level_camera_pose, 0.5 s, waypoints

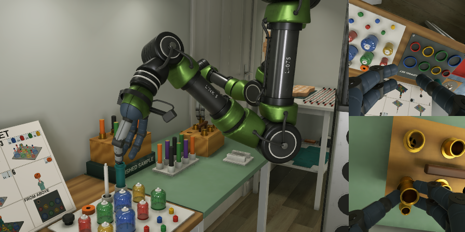R 130 421 1643, -1 99 -10, -23 -10 -97, 12, tips 0 -14 143, 12 17 146, -12 14 145. L -108 269 726, -28 96 3, -29 -5 -95, 25, tips 0 21 145, 12 -21 146, -12 -20 146. Base. Camera 554, 0 25 97, 100 0 0
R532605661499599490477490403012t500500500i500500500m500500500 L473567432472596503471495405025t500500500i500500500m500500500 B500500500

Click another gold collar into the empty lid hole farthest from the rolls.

R532606661499599490477490403000t500532480i500467482m500472486 L473567431472596503471495405024
